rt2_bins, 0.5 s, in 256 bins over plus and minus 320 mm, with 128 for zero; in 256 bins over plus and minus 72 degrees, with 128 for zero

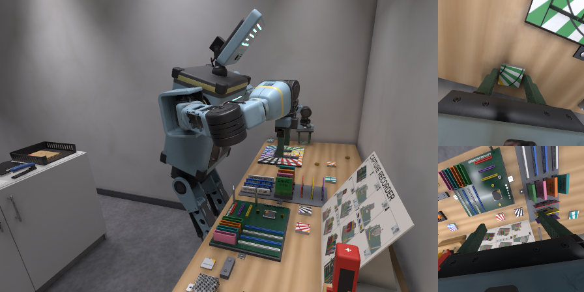R 396 -182 278, -1 0 -100, 0 100 0, 110. L 386 655 22, 0 0 -100, -99 -15 0, 55. Base. Camera 547 -1048 602, -41 85 -34, 91 41 -6

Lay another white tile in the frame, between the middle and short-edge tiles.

0 128 128 128 128 128 128 0 128 128 131 128 128 128 170 128 128 128
